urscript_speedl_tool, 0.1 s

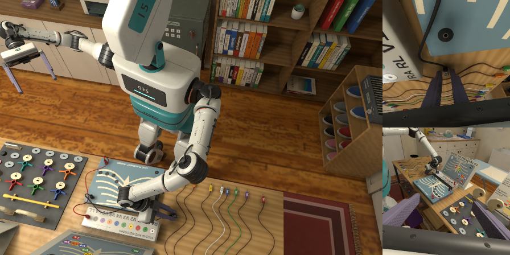R -630 793 711, 50 44 -75, -83 0 -56, 128. L -58 1121 254, 64 77 -8, 13 0 99, 20. Base. Camera 1145, 2 84 53, 100 -2 0

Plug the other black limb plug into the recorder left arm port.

speedl(in_tool([0.000, 0.000, 0.000, 0.00, 0.00, 0.00]), a=5) # right
rq_move(0) # right
speedl(in_tool([0.008, 0.000, 0.008, 0.00, 0.00, 0.00]), a=5) # left
rq_move(216) # left
set_base([0.000, 0.000, 0.00])
